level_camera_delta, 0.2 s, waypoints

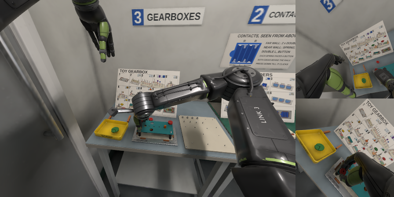R -42 382 384, 2 100 -1, -16 1 99, 16, tips 16 32 124, 23 63 126, 6 63 125, -10 43 56, -22 42 51. L -139 54 397, 1 100 -1, 10 -1 -100, 96, tips 15 12 123, 21 -106 124, 4 -106 125, -13 -107 121, -28 -104 102. Base. Camera 445, 0 50 87, 100 0 0

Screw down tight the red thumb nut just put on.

R500500500502555499485t502517495i499491497m500492497r500500500l500500500 L500500500t500499500i500500500m500500500r500501500l500501500 B500500500
